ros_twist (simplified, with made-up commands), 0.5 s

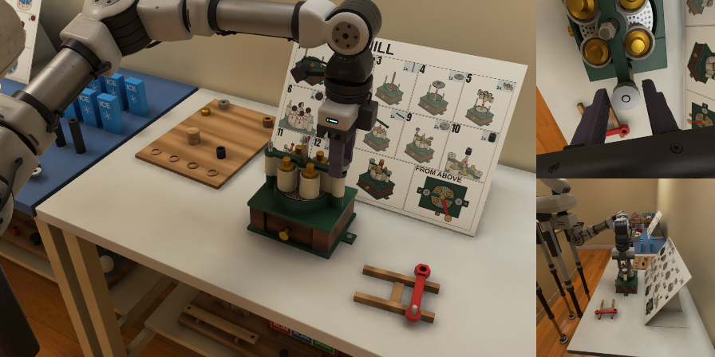R 578 -420 156, 0 0 -100, 99 -14 0, 36. Base. Camera -114 -543 645, 75 27 -60, 33 -95 -1

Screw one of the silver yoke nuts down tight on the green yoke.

twist: {linear: {x: 0.000, y: 0.000, z: -0.001}, angular: {x: 0.00, y: -0.01, z: 2.02}}
gripper: {position: 0.036}
cmd_vel: {linear: {x: 0.000, y: 0.000}, angular: {z: 0.000}}
